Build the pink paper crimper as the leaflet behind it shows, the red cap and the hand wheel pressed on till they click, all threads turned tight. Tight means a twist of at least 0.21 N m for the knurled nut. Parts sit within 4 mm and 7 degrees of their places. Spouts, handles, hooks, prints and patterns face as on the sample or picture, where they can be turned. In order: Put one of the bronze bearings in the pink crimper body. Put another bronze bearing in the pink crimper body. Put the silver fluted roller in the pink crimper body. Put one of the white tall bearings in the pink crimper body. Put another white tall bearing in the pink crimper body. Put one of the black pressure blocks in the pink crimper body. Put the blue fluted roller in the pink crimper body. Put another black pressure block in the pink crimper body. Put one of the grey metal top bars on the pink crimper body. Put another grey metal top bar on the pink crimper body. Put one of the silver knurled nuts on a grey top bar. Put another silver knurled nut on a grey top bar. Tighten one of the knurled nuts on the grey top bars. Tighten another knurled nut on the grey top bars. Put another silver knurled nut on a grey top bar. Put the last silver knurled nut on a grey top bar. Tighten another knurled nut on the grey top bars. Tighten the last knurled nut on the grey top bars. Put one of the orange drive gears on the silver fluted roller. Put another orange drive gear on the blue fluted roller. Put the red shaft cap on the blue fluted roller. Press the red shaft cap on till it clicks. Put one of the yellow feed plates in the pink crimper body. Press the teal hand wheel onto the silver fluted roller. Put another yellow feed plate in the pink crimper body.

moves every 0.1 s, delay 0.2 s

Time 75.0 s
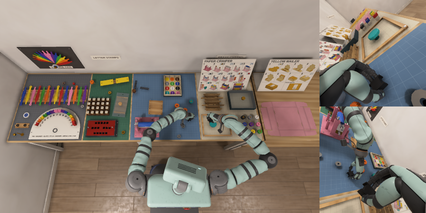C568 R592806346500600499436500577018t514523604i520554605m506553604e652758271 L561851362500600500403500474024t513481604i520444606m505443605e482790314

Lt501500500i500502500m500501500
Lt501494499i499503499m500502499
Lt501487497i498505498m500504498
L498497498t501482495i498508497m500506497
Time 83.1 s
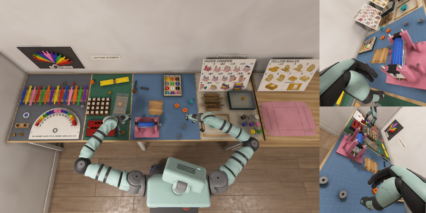C568 R558809346500600500416500555030t513518604i520560605m506561605e639768293 L439813346501600499436500423031t513483605i520439606m505439605e393756264

R549494499500513499500 L488497499500481500500
R545495500500511499500 L487498499500481501500
R533496500500509500500 L487498500500481501500
R521497499500506500500 L488498500501481500500
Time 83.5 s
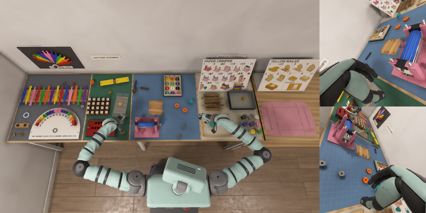C568 R581806346500600500429499571030t513518604i520560605m506561605e649763277 L433812347501600500462500408031t513483605i520439606m505439605e392753261

R510498499 L487498500500481500500
L488498499500481500500
L488499499500481500500
L488499499500481500500
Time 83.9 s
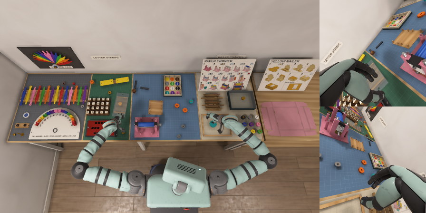C568 R592806346499600500436499577030t513518604i520560605m506561605e652760270 L428812347501600500490500401031t513483605i520439606m505439605e392752259

L488499500500481501500
L488499500500481501500
L488500499500481500500
L488500499500481500500
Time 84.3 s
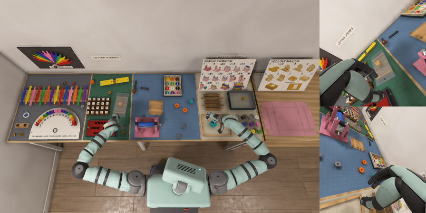C568 R592806346500600500436499577030t513518604i520560605m506561605e652759270 L422812347500600500519500402031t513483605i520439606m505439605e392752259

L488500499500481500500
L488500499500481501500
L488501500500482501500e502502510
L488501500500482500500
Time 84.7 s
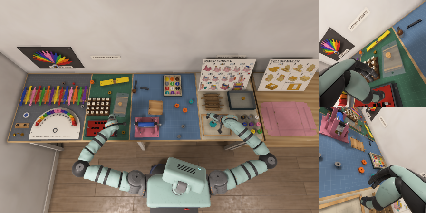C568 R592806346500600500436499577030t513518604i520560605m506561605e652760270 L417813347501600500547500412031t513483605i520439606m505439605e393753261

L488500499500481500500
L488500499500481501500
L488501500500481501500
L488502500500481500500
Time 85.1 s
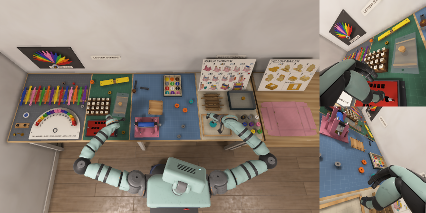C568 R592806346500600500436499577030t513518604i520560605m506561605e652759270 L411814348500600500570500429031t513483605i520439606m505439605e393754265

L488501499500481500500
L488501499500481500500
L488501499500482500500
L488501499500482501500
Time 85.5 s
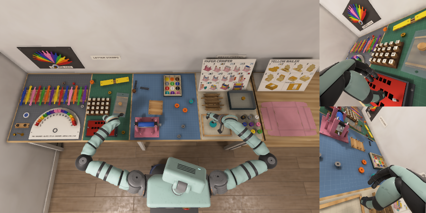C568 R592806346500600500436499577030t513518604i520560605m506561605e652759270 L405815348500600500588500453031t513483605i520439606m505439605e394756269

L488500499500481501500
L488500500500481500500
L488501500500481500500
L488501499500481501500
